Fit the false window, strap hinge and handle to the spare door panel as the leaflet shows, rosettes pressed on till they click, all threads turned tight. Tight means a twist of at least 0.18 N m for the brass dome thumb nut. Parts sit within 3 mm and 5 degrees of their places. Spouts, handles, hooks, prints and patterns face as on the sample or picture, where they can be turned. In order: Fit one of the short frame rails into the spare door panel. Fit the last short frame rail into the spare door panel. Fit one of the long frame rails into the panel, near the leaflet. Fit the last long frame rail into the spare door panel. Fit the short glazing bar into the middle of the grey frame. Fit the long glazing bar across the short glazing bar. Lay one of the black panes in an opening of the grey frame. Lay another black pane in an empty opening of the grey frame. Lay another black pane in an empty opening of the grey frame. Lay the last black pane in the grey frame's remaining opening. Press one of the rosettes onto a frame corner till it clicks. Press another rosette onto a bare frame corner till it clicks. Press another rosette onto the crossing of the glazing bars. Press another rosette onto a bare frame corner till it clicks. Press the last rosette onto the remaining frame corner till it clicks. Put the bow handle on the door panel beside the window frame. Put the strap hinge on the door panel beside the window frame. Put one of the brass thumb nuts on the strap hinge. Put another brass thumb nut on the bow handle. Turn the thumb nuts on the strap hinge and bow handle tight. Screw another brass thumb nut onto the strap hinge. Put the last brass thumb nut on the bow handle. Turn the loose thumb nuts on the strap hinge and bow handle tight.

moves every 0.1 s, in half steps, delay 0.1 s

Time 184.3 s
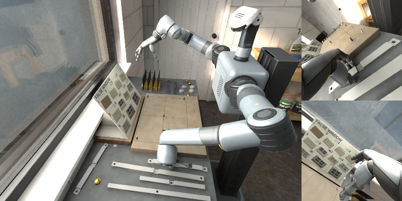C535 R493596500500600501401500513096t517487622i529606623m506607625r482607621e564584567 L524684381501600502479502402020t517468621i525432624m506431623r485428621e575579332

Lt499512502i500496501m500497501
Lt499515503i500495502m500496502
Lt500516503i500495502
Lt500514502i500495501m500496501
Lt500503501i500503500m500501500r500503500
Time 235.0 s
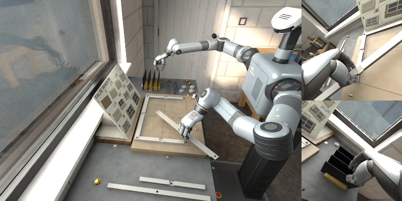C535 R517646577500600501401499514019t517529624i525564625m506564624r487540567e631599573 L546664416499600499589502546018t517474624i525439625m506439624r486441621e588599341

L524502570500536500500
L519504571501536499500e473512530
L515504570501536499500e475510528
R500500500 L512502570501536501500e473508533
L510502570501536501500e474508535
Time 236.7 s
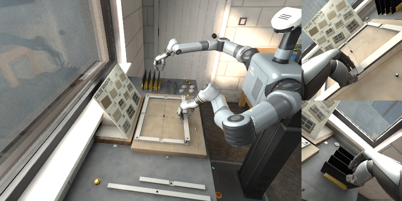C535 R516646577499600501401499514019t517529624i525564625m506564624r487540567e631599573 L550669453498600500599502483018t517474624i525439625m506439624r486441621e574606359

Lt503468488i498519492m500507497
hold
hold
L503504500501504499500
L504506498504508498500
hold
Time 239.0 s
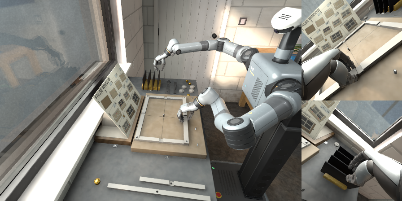C535 R516647577500600501401499514019t517529624i525564625m506564624r487540567e631599573 L551674454499600502598501482018t516474624i525439625m506439624r486440621e575609358

L501508501
L501508499
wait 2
L500502500t503476492i499515494m500505498r500503499
Lt501492498i500505498m500502499r500501500
L501500499t500501500i500499500m500499500r500499500
Lt500501500i500499500m500499500r500499500
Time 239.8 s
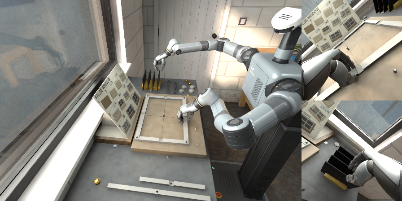C535 R516646577499600501401499514019t517529624i525564625m506564624r487540567e631599573 L551675454499600502598501481020t516475624i525438625m506438625r486439621e575610358

Lt500502500i500499500m500498500r500498500
Lt500502500i500498500m500498500r500497500
Lt500505500i501493500m500493500r499493500
Lt500507500i501490500m500492500r499490500
Li501493500
Li500497500
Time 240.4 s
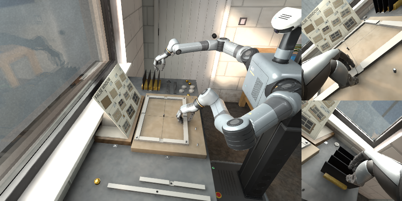C535 R516646577499600501401499514019t517529624i525564625m506564624r487540567e631599573 L551675454499600502598501481036t516481623i526428625m506429625r485429621e575610358

Lt501502500r500499500
Lt501501500i500501500
L500496500t501500500
L500476500
L498456496t500497500e500470492
L489460474499512501500t500496500
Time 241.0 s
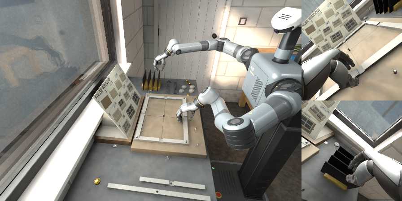C535 R516646577500600501401499514019t517529624i525564625m506564624r487540567e631599573 L551671453499600502598501482037t517482623i526428625m506428625r485428621e575607357

L482474449499526501500
L475486432500532500500
L473494425501536499500
L472498424500536500500
L470498425500536500500
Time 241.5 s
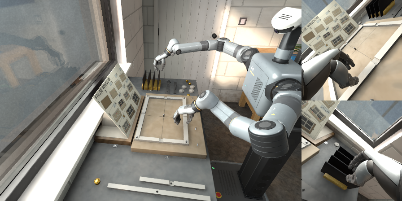C535 R516646576499600501401499514019t517529624i525564625m506564624r487540567e631599573 L544667435499600502588502453034t517478623i526428625m506428625r485428621e591595338

L470498425499536499500e559452461
L472496426500536500500e551450473
L473498425500536500500
L473500425500536500500
L472502426500536500500
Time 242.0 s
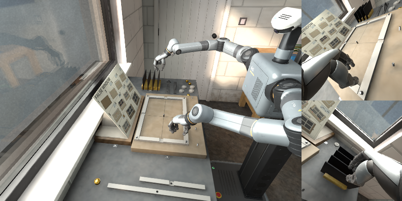C535 R516646577499600501401499514019t517529624i525564625m506564624r487540567e631599573 L536666414500600502567501426033t517478623i526428625m506428625r485428621e604583331

L471504428497536500500
L473508428497536500500
L473510428499536499500
L475512426500538500500
L475512426500538500500
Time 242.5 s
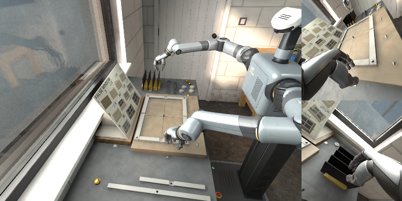C535 R516646577499600501401499514019t517529624i525564625m506564624r487540567e631599573 L528669394500600501539501408033t517478623i526428625m506428625r485428621e605582331

L473512428500538500500
L472512426500538500500
L472512426499538499500e463522518
L470514425499536499500e462522522
L470516425499536501500
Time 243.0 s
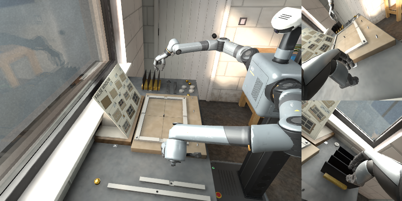C535 R516646577499600501401499514019t517529624i525564625m506564624r487540567e631599573 L521672373501600502504502400033t517478623i526428625m506428625r485428621e597588335

L473520428499536501500
L477522439500530500500
L485524454500520500500
L492516476497510500500
L497506492
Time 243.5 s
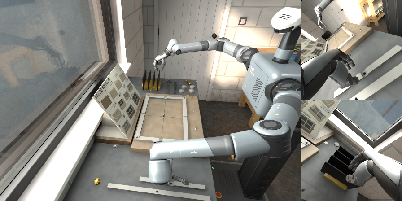C535 R516647577500600501401499514019t517529624i525564625m506564624r487540567e631599573 L516678359501600502481502402033t517478623i526428625m506428625r485428621e587597341

hold
hold
L500498500500500500500t499499500i500502500m500502500r500502500
Lt500498500i500503500m500501500
L500500500t500491498i499507498m500503499
Lt500499500i500501500m500501500
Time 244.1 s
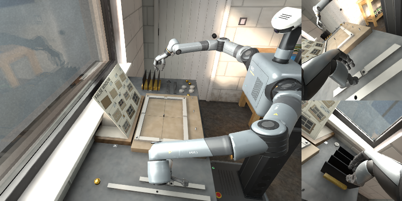C535 R516646577499600501401499514019t517529624i525564625m506564624r487540567e631599573 L515677359501600501480501402031t517477623i526431625m506430625r485430621e587597342

hold
Lt500503501
hold
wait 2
L500514497
L501526496500498500500
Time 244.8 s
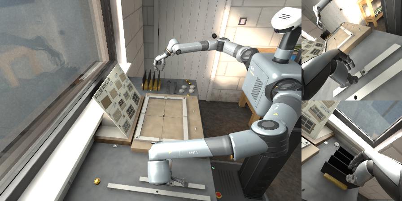C535 R516646577499600501401499514019t517529624i525564625m506564624r487540567e631599573 L515678359500600501481501402029t517476623i526431625m506431625r485430621e587598342

L501528496
L500524497
L500518500
L501512501
L500506500
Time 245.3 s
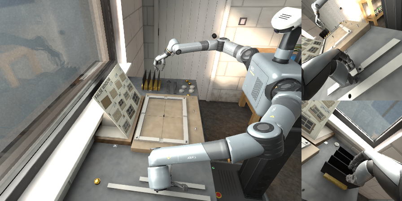C535 R516646577499600501401499514019t517529624i525564625m506564624r487540567e631599573 L516684358501600501481501402029t517476623i526431625m506431625r485430621e586601343

hold
hold
hold
Lt500495500i499506500m500505500r500505500
hold
Li499507500m500505500r501506500
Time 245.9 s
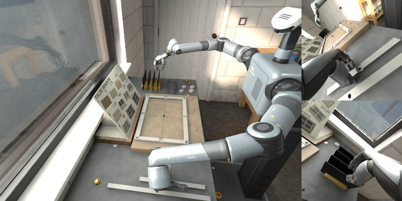C535 R517646577499600501401499514019t517529624i525564625m506564624r487540567e631599573 L515684358500600501481501402026t517475624i525434625m506433625r486432621e586601343

L501506501t500495500i499507500m500505500r501506500
Lt500495500i499507500m500505500r501506500
Lt500494500m500505500r501506500
Lt500498499i500501499m500505500r501506500
Lm500505500r501506500
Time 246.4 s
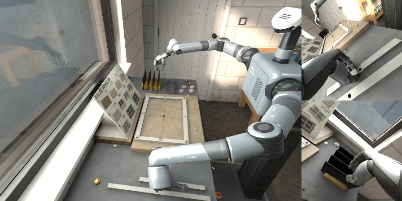C535 R517646577499600500401499514019t517529624i525564625m506564624r487540567e631599573 L516684358500600501481501402017t517474625i525441626m506440625r486441621e586601343

Lt500494499i500505499m500501500r500501499
Lt501482496i499511497m500502498r500503499
Lt503471491i499517494m500505497r500504499
Lt504463486i498520492m500508496r500504499
Lt504464486r500505498
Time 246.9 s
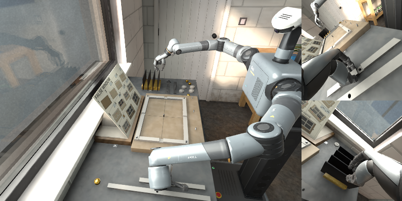C535 R517646577499600501401499514019t517529624i525564625m506564624r487540567e631599573 L516684358500600501481501402014t517473624i524443625m506443624r487444622e586601343

Lt504465487r500506498
Li498520491
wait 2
L500482500e504484496
L500460506e507472490
L499450528e509468492
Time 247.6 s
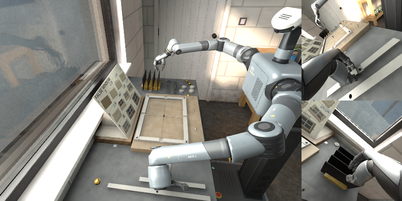C535 R516647577500600501401499514019t517529624i525564625m506564624r487540567e631599573 L515680359500600501481501402014t516473624i524443625m506443624r487444622e587598342

L500454557
L500462584
L498468598
L497474605e493482510
L499478606e484480518
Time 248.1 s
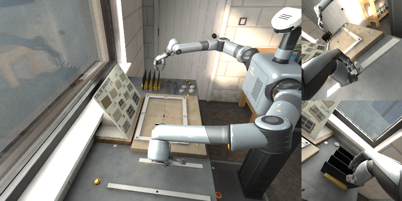C535 R516646577499600501401499514019t517529624i525564625m506564624r487540567e631599573 L515670381501600501481501402014t516473624i524443625m506443624r487444622e587592342

L499478606
L499480606
L500486608501498501500
L497492608e473496533
L497496605e465500542
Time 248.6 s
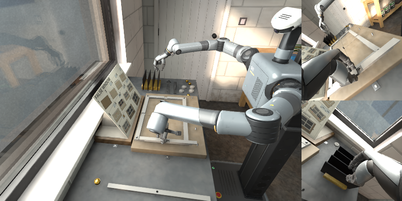C535 R516646577499600501401499514019t517529624i525564625m506564624r487540567e631599573 L514666411500600501482501402014t516473624i524443625m506443624r487444622e580590349

L499500609e466502547
L499500609e465506552
L497498608e465504557
L499498606e471500560
L499498606e472504564
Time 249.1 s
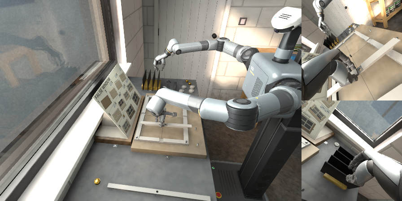C535 R516647577500600501401499514019t517529624i525564625m506564624r487540567e631599573 L513666441500600502482502402014t516473624i524443625m506443624r487444622e571590365

L499500606500498500500e473508569
L499500603m500506497r500506497e476510572
L499508579e485510559
L500512551e492510539
L500508524e497508519
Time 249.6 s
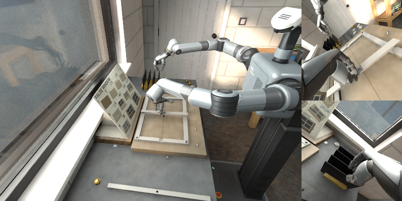C535 R516647577499600500401499514019t517529624i525564625m506564624r487540567e631599573 L513667465501600501483501401014t517473624i524443625m506443624r487444621e565593382

Le497504506
hold
hold
hold
hold
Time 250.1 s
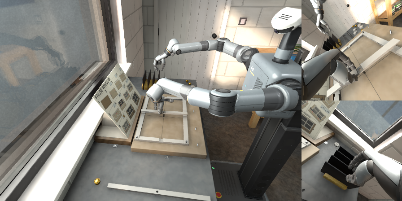C535 R516646577499600501401499514019t517529624i525564625m506564624r487540567e631599573 L513668466500600501483501401014t517473624i524443625m506443624r487444621e565594382

hold
hold
L501504499499502499500
L501508499499504499500
L501510501
L500510500
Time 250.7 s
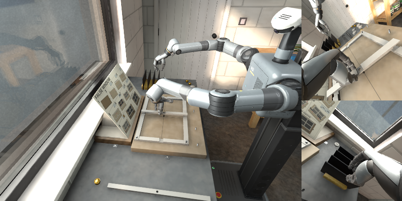C535 R516646577499600501401499514019t517529624i525564625m506564624r487540567e631599573 L513669466501600501481501402014t517473624i524443625m506443624r487444621e565595383

L501510499
L501512499500502500500
L503512500500504503500
L501510501502504507500
L501506501
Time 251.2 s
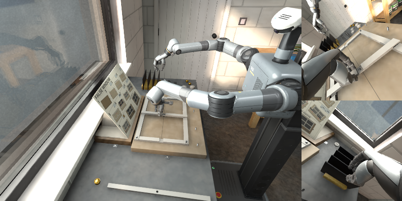C535 R516647577500600501401499514019t517529624i525564625m506564624r487540567e631599573 L513673466498600501479501402014t516473624i524443625m506443624r487444621e565596383

L501502499500500503500
hold
L501500499500498500500
L500500500500496500500
L500500500500496500500
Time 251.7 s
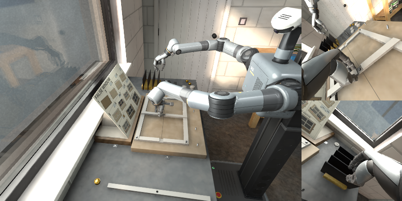C535 R516647577500600501401499514019t517529624i525564625m506564624r487540567e631599573 L513673466497600501480501402014t516473624i524443625m506443624r487444621e565596382

L501500499500496500500
hold
L501502499
L501504499500502497500
L499504499
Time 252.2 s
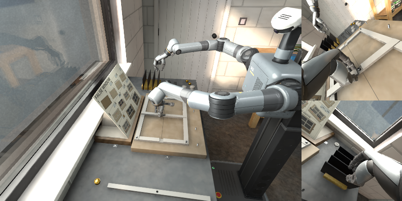C535 R516646577499600501401499514019t517529624i525564625m506564624r487540567e631599573 L513674465498600501482501402014t516473624i524442625m506443624r487444621e565597382

L497504500500502497500
L499502501
L500502503
L501502501499500499500
L503500500
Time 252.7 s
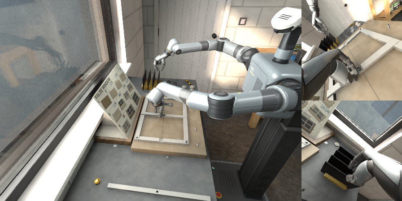C535 R516646577499600501401499514019t517529624i525564625m506564624r487540567e631599573 L513674466500600501481501402014t517473624i524442625m506443624r487444621e565598384

L501500501500502497500
L500500503500504497500
L500500503500504497500
L502500504500504500500
L502500504500504500500
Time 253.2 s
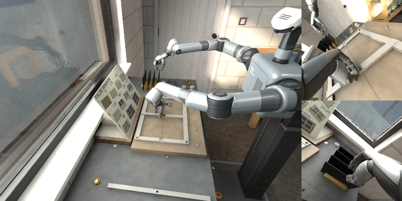C535 R516646577499600501401499514019t517529624i525564625m506564624r487540567e631599573 L513675466502600500478501402014t517473624i524443625m506443624r487445621e565599385

L500502503
L500504500500498500500e500496500
L501504499500492500500e501488493
L500502497
hold
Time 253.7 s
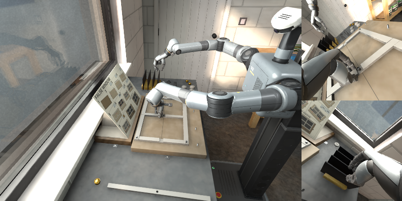C535 R516646577499600501401499514019t517529624i525564625m506564624r487540567e631599573 L513675466502600500481501402014t517473624i524443625m506443624r487445621e565598385

hold
hold
R499510499 Lt503473491i499515494m500504498r500504498
R499520499 Lt501491498i500505498m500501499r500501499
R499526499 L500500500t500501500i500499500m500499500r500499500
R497524500 L500494500t500501500i500499500m500499500r500499500
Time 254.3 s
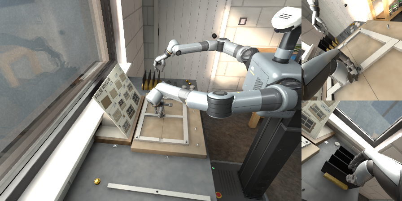C535 R516649577499600501401499514019t517529624i525564625m506564624r487540567e631600573 L513675466502600500481501402015t517474624i525442626m506442624r487444621e565598385

R500514500 L500474500t500502500i500499500m500498500r500498500
L500456494501498501500t500502500i500498500m500498500r500498500
L501458469501494501500t500504499i501494499m500494500r499493500
R501498499 L502468438500488500500t500505499i501489499m500491500r499491500
L499486411500480500500t500501499i501491499m500492500r499491500e524468422
